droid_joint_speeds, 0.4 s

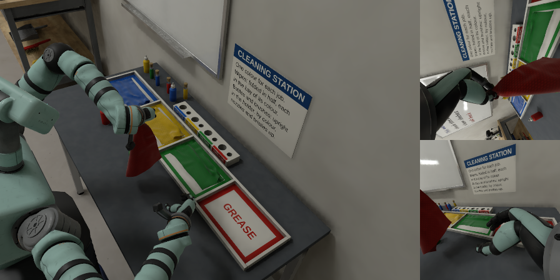R joints 130 114 -133 132 -40 12 -172, 444 -237 197, 1 83 -56, 100 -1 1, 44, tips 12 11 105, 18 68 106, 4 67 106. L joints 149 25 -100 90 145 -139 115, 467 18 348, 1 77 -64, -100 1 0, 0, tips 13 -40 103, 18 -45 106, 3 -38 102. Torso joints 173. Base. Camera 104 -780 1066, 47 56 -68, 80 -59 7

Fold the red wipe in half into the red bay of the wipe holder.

[0.00, 0.00, 0.00, 0.00, 0.00, 0.00, 0.00, 0.46, 0.000, 0.000, 0.000, 0.000, 0.000, 0.000, 0.000, 0.000, 0.000, 0.00, 0.00, 0.00, 0.00, 0.00, 0.00, 0.00, 1.00, 0.000, 0.000, 0.000, 0.000, 0.000, 0.000, 0.000, 0.000, 0.000, 0.000, 0.000, 0.000, 0.000]
